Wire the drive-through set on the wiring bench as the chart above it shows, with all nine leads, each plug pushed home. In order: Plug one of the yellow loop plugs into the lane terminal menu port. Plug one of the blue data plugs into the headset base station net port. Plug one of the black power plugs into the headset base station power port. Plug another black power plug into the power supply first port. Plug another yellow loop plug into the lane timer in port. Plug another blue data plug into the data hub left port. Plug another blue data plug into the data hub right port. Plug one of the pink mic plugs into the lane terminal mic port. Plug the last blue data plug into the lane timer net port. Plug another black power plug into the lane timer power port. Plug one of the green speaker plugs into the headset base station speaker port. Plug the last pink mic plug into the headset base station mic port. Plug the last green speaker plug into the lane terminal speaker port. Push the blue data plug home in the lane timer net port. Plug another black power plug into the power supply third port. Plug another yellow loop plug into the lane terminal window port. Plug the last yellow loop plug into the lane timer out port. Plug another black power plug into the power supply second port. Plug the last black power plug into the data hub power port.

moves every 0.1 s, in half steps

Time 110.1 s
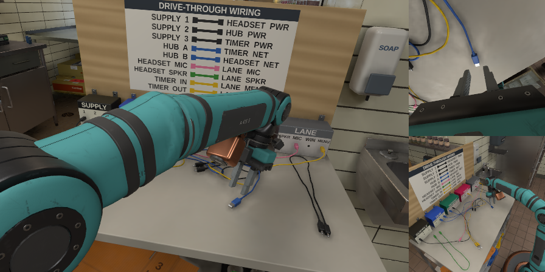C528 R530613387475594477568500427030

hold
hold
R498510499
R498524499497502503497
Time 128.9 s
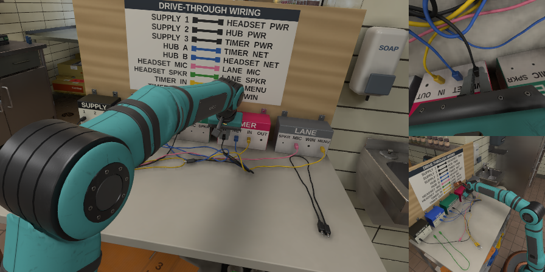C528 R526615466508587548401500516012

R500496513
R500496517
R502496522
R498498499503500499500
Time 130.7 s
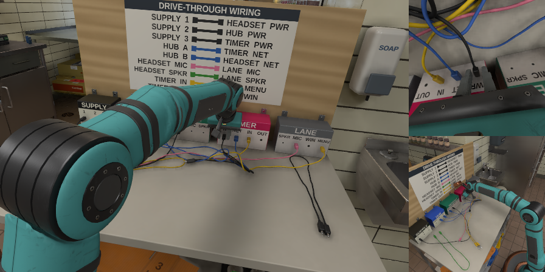C528 R526615466508587549401500516023

R499476491
R496452483
R484424475
R466408470500502500500
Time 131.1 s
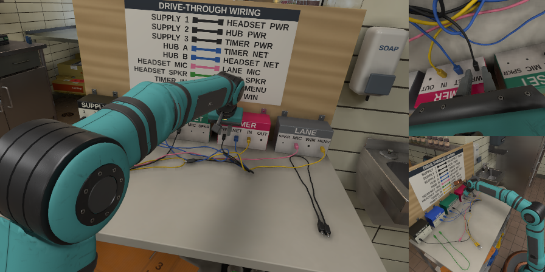C528 R526608463508586550401500516023

R433424479500504500500
R398452492500506500500
R375482504500506500500
R369492508500508500500
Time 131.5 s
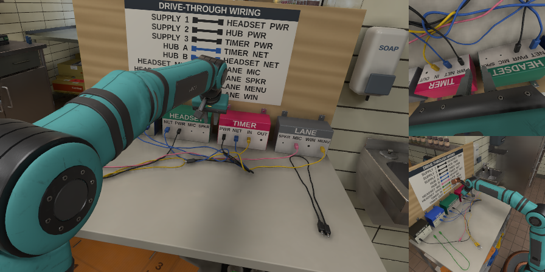C528 R510598461510587549402500519023

R369496508500508500500
R369498506500508500503
R368498506500508500500
R367500508500508500500
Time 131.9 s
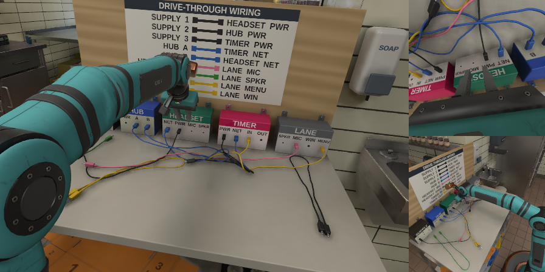C528 R486598463513587548403501524026

R369500508500506500500
R369498508502506501500
R369496508502508501500
R367498508500508500500
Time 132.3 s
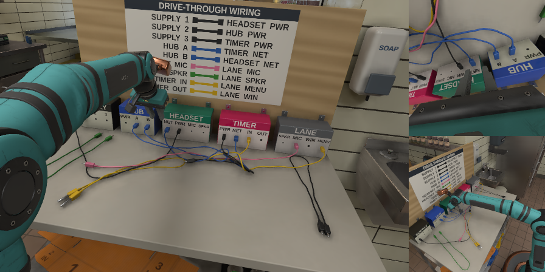C528 R462598465515586548404501529026

R369498508500508500500
R369500508499506502500
R371508507499506502500
R376522507499508502500
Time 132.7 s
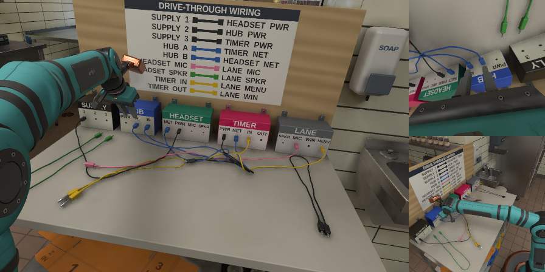C528 R438599467517587547406501534026

R388546507500508500500
R405562507
R435564503502504501500
R461552500
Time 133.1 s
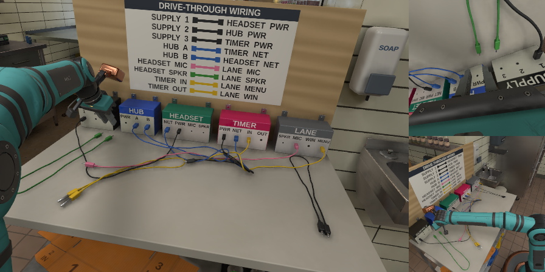C528 R420609468520586546407501538026

R484532498
hold
hold
hold
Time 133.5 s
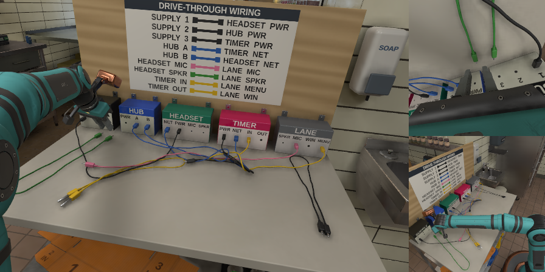C528 R418613468519586547408500538026

hold
hold
hold
R503498499
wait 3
R501510498
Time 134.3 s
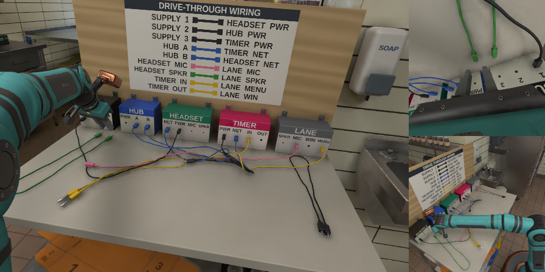C528 R418613469519586547408500538026

R501522498
R501538498
R501544498500502500497
R501542496
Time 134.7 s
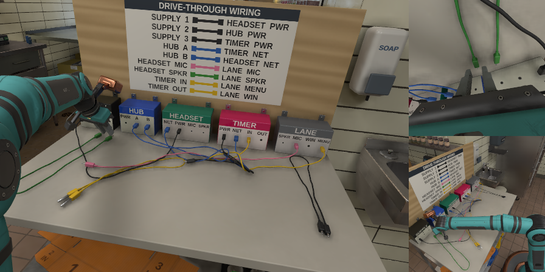C528 R418619469519586547408500538023

R501532496
R501516496
hold
hold
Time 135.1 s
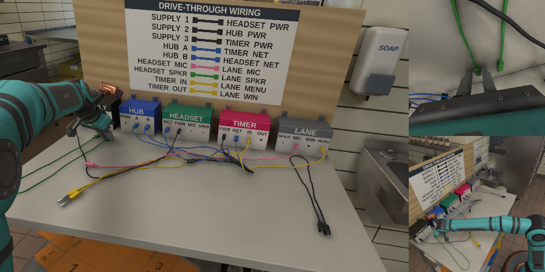C528 R418624468520586546408500539023

R501498498500500500477
hold
hold
hold
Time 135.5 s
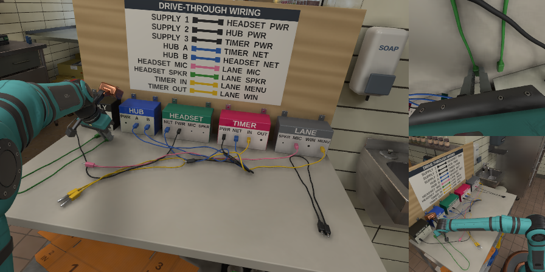C528 R418624468520586546408500539012

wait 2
R502478501
R504454501500498500500
R510418502
R517394500500496500500
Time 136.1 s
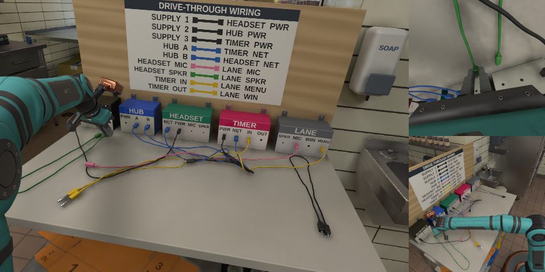C528 R419617469519586546408500538012

R539386498500494500500
R563396496500492500500
R593430490500492500500
R616462486500492500500
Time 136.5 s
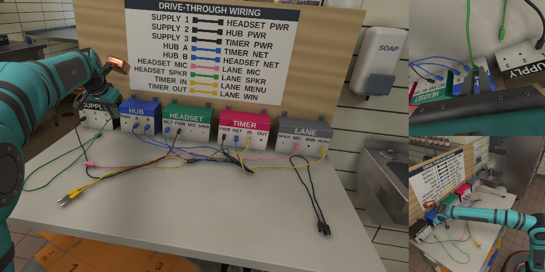C528 R429599468517587547406500534012

R629488482500492500500
R632498479500490500500
R632504479500490500500
R632502479500492500500
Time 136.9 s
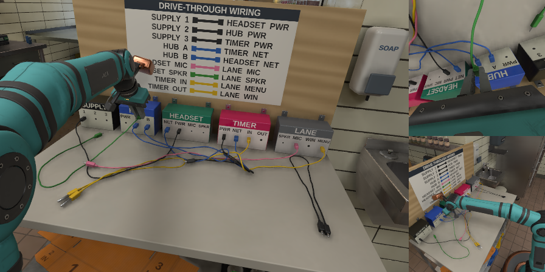C528 R453599465514587548404500528012

R632502479501492498500
R632502479501492498500
R631504481501490498500
R631504481500490500500
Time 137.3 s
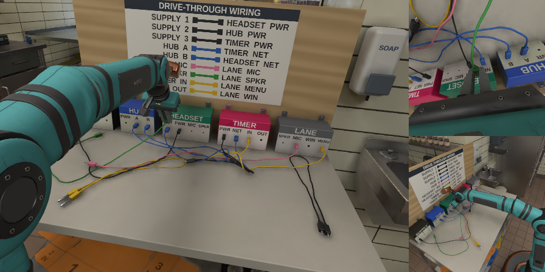C528 R477599462511587549403500523012

R630508483500492500500
R625516487500492500500
R603540500501494498500
R576564514501494498500
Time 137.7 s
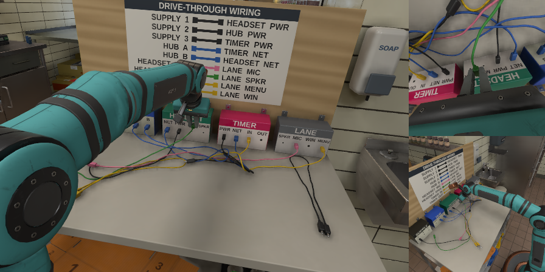C528 R500603460508587549401500517012

R544568521
R521554519
R505528508
hold
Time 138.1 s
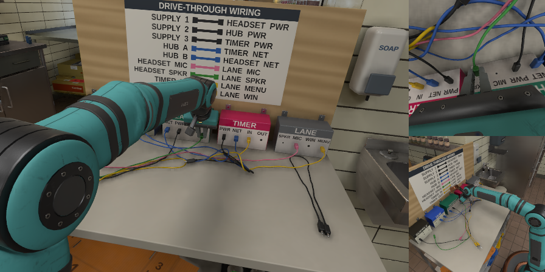C528 R506614464508587549401500516012

hold
R498496499
hold
hold
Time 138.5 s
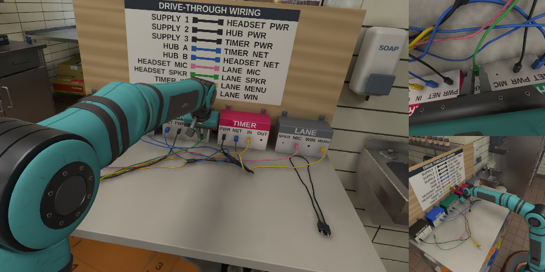C528 R506614464508587549401500516012

R499496497
R497496497
hold
R497496497
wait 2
R498496499
R498498506
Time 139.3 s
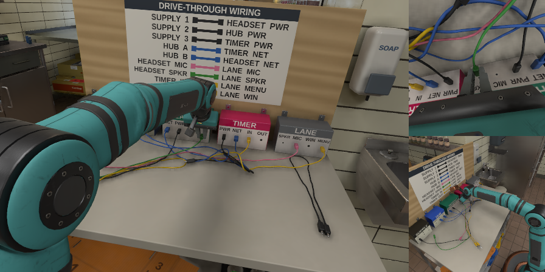C528 R506614464508587549401500516012

R498498510
R500498511
R500496511
R500496511
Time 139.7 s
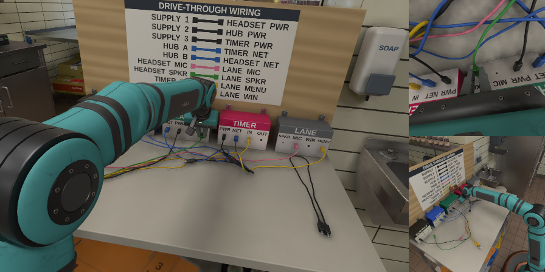C528 R506614466508587549401500516012

R500496511
R500496511
R500496511
R500496513
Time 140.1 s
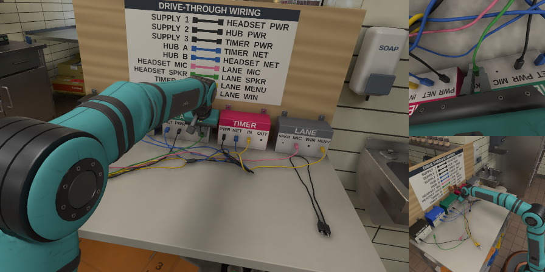C528 R506614468508587549401500516012

R500496513
R501496515
R501496515
R501496515
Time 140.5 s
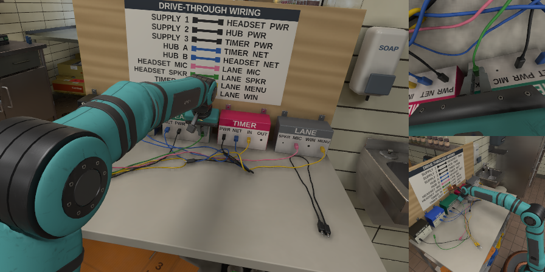C528 R507614469508587548401500516012

R501496520
R498498499503500499500
R498498499504500500500
hold
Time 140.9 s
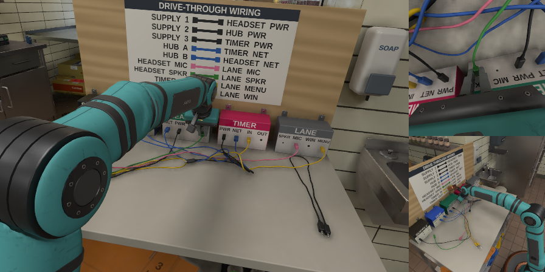C528 R507614469508587548401500516012

hold
hold
hold
R498496499504500500500
R497496497
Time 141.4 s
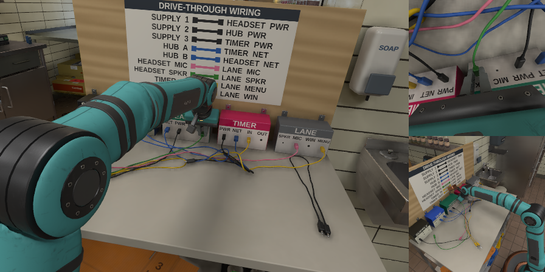C528 R507614469508587549401500516012

hold
hold
R498496495500500500511
hold
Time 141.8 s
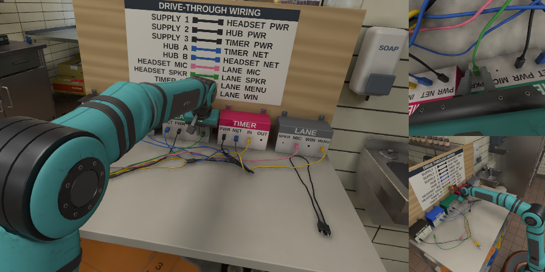C528 R507614469508586550401500516023

R499496497
hold
R499494497
R497476490
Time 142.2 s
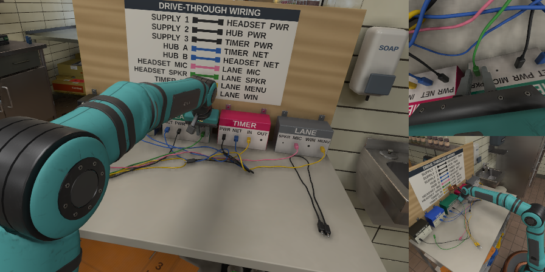C528 R507614469508586550401500516023

R496454483
R490424475500498500500
R479408464500492500500
R447420452500476500500
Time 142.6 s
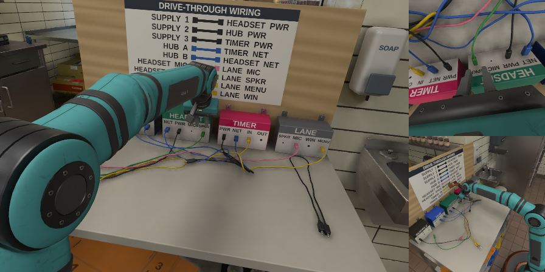C528 R504601464507586550401500513023

R414446444500460500500
R388476441500446500500
R379490442500440500503
R375498440500438500500
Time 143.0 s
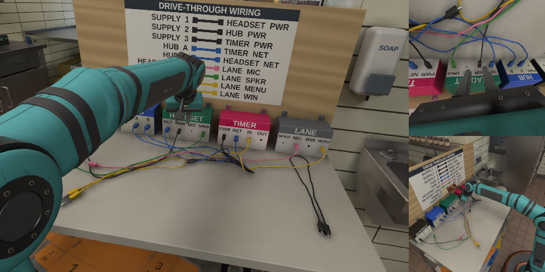C528 R485597454491586550402501480026

R375500440499438502500
R373500439499438502500
R375500440497438501500
R373500439497438501500
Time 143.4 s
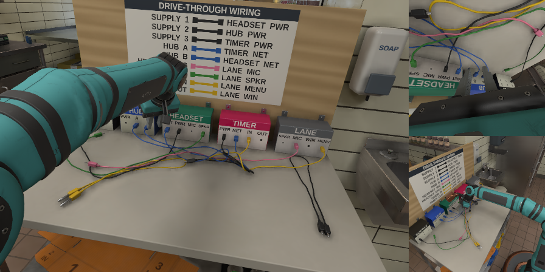C528 R462597443473587542417501444026

R373500439497438501500
R373500439499436502500
R374502442499436502500
R379512442499438502500
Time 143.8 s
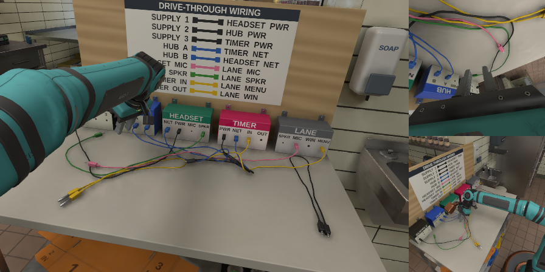C528 R440597433459587528445501417026

R383526443499440502500
R399550451497448501500
R417570460497456501500
R444570473497470501500
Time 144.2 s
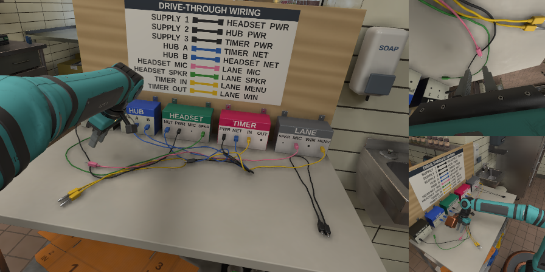C528 R422607425453587514473500404026

R466556483499480502500
R485532490
hold
hold
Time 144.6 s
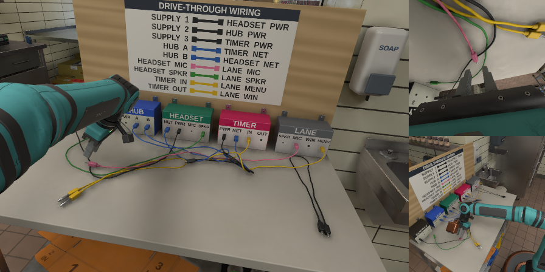C528 R419613423451587511479500402026

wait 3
R501498498
R500500500
hold
hold
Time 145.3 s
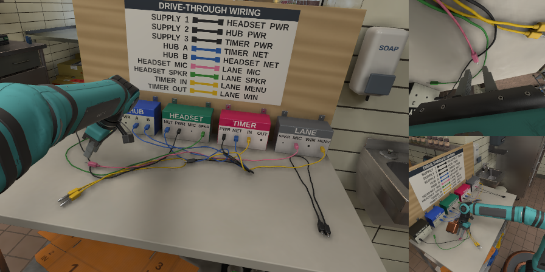C528 R419613423451587510479500402026

hold
R501516496500496504497
R503536497503492510500
R505550498501492513497
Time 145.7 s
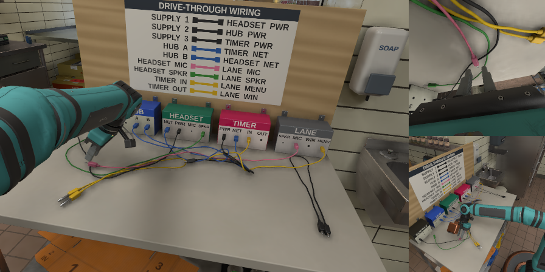C528 R420617423448585510482500402020

R505548498502492511500
R503532497501494509500
hold
hold
